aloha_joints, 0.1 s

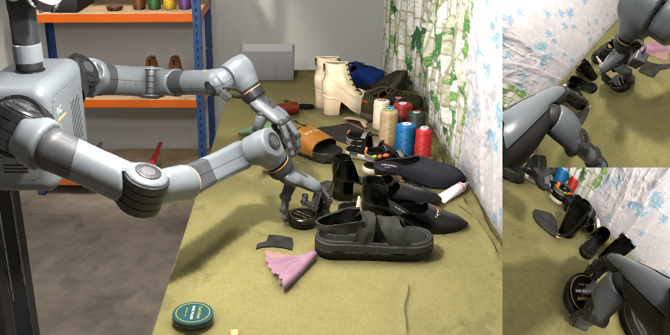R joints 64 28 -68 81 39 -63 55, 675 32 767, 0 -1 -100, 96 28 0, 72, tips 17 3 123, 28 91 125, 6 91 124, -14 43 56. L joints 39 65 -33 118 59 -71 33, 595 204 877, -1 0 -100, -94 34 1, 96, tips 17 13 122, 29 -106 123, 6 -107 125, -13 -40 66. Torso joints 516. Camera 658 -1593 1538, -6 93 -37, 100 6 -2
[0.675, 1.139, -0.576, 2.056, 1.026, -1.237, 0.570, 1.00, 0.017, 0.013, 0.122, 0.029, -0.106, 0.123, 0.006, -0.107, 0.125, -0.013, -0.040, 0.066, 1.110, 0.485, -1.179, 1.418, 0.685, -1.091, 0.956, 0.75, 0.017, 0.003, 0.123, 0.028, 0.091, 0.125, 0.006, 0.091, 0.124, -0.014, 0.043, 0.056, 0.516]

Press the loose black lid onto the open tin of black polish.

[0.676, 1.138, -0.577, 2.053, 1.026, -1.236, 0.569, 1.00, 0.017, 0.013, 0.122, 0.029, -0.106, 0.123, 0.006, -0.107, 0.125, -0.013, -0.040, 0.067, 1.111, 0.475, -1.183, 1.408, 0.681, -1.088, 0.960, 0.59, 0.019, 0.021, 0.123, 0.028, 0.083, 0.126, 0.005, 0.081, 0.123, -0.013, 0.043, 0.056, 0.516]
